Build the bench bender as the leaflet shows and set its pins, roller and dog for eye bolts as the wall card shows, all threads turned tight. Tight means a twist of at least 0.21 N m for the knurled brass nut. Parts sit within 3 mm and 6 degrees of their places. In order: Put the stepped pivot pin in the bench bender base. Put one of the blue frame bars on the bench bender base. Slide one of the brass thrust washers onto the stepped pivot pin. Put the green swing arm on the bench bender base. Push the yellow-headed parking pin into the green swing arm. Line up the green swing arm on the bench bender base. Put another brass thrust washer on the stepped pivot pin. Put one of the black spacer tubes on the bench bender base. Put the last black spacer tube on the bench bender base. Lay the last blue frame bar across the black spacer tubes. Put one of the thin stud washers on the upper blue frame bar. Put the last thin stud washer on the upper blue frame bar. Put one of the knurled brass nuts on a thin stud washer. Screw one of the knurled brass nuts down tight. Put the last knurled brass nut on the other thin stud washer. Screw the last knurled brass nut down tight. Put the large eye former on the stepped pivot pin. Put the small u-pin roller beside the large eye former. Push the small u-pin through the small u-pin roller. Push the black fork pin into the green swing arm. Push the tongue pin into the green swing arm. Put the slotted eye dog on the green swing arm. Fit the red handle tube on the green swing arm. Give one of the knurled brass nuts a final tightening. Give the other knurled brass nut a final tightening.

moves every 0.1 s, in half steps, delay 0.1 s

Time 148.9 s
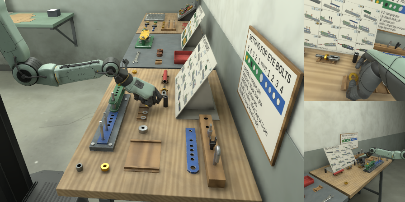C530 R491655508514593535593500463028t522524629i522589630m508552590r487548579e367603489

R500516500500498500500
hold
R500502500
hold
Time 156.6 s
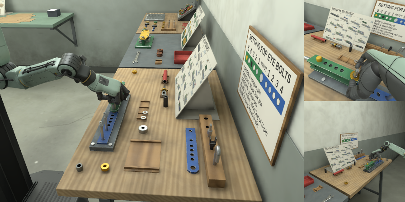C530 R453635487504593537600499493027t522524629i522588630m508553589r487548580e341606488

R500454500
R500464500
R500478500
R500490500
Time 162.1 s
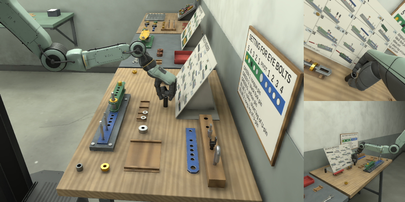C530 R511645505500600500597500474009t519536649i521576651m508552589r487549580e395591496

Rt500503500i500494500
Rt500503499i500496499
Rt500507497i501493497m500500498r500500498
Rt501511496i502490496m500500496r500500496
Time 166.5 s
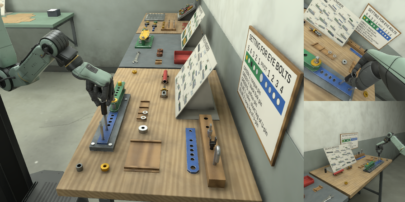C530 R449619450502600500600498492007t519538649i521574650m508554576r487551568e352606482

hold
hold
hold
R500518500
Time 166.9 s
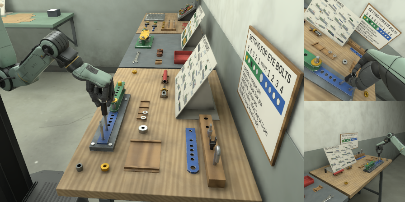C530 R449619450502600500600498492007t519538649i521574650m508554576r487551568e352606482

R498538501
R498548501
R500548500
R500548500
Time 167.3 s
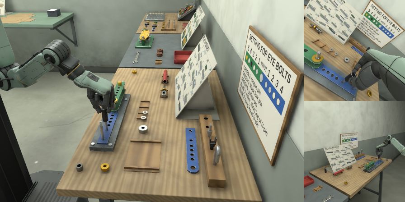C530 R449629450502600500600498492007t519538649i521574650m508554576r487551568e348606484

R500546500
R500536500
R498524501t501508498i501492497
R498512501t500503499i500497499
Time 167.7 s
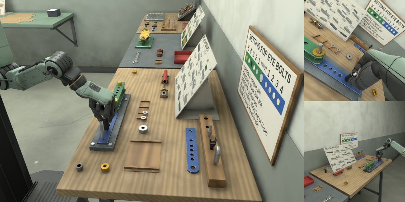C530 R449637450502600500600498492007t519538649i521574650m508554576r487551568e345606486

Rt500499500i500501500
hold
R500500500t500499500i500501500
Rt500499500
Rt500497500i499503500
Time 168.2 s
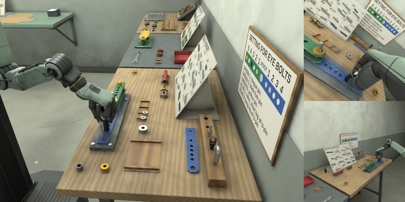C530 R449638450503600500600497492010t519536649i521576650m508554576r487551568e344606486

Rt500494500i499507500m500499503r500499503
Ri499506500m500498505r500498507
Ri500503500m500499509r500497508
Rm500501506r500498508
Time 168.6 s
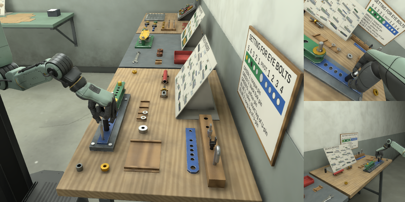C530 R449638450503600500600497492018t519531649i520582650m508552581r487549574e344606486

Rm500500504
Rm500500503r500500503
Rm500500503
Rm500500503r500500501
Rm500500503
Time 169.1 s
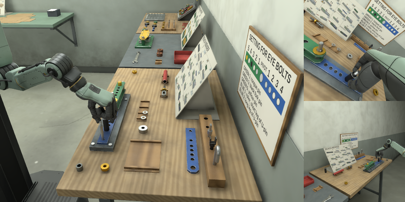C530 R449638450503600500600497492018t519530649i520582650m508553587r487548579e344606486

hold
R500496500
R500480500
R500462500
R500446500
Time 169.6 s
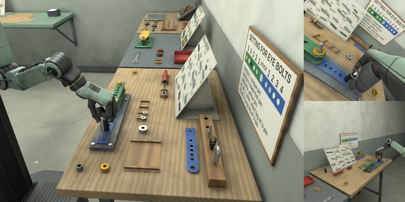C530 R449636450503600500600497492018t519530649i520582650m508552589r487548579e345606486

R500436500i500498500
R500442500t501501500
R500454500
R502466499
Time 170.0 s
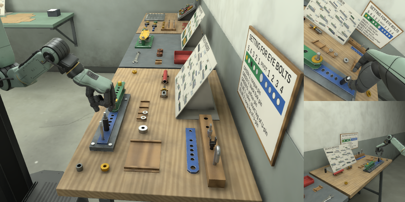C530 R449622450503600500600497492017t519531649i520581651m508552589r487548579e350606483

R500478500t500501500
R500490500
hold
hold
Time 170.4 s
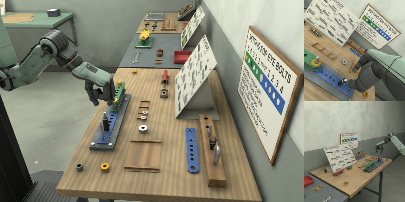C530 R449618450503600500600497492016t520532649i520580650m508552589r487548579e352606482

hold
B504500506
B510500516
B518500526
B525501535
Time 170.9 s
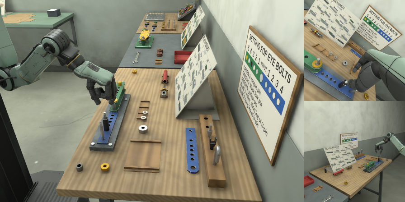C530 R451618453503600500600497494016t520532649i520580650m508552589r487548579e354606483

R505502503500498500500 B530501544
B534501549
R500500502 B538502555
B540502560
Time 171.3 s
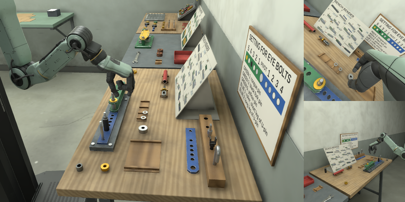C530 R471618473503600501599497510016t520532649i520580650m508552589r487548579e372606488

B541502560
B540502559
B538502558
B535502553
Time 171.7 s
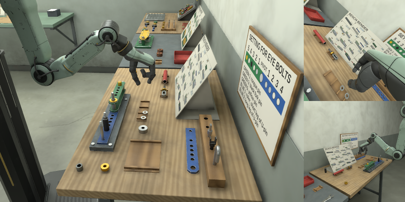C530 R490618501502600501596497529016t520532649i520580650m508552589r487548579e390606497

B531502546
B525501537
B519501526
B512501518
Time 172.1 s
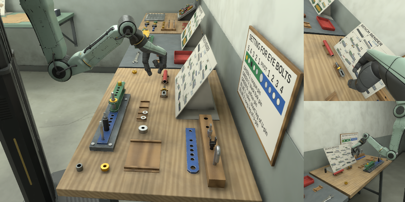C530 R500618523502600501591497541016t520532649i520580650m508552589r487548579e400606505

R497498495 B505500508
hold
hold
hold
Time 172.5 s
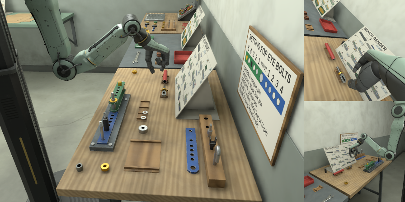C530 R501618526502600502590497543016t520532649i520580650m508552589r487548579e401606506

R502500500
hold
hold
hold
